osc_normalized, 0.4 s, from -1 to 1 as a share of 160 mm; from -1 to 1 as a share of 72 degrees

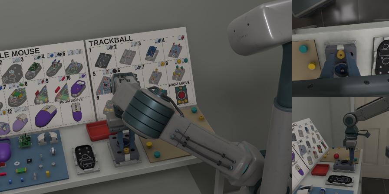R 511 144 891, 0 0 -100, 34 94 0, 23. Camera -543 784 1857, 70 -47 -54, -57 -82 -2

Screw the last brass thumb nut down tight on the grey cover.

[0.028, -0.314, 0.042, 0.000, 0.000, 0.365, 0.53]
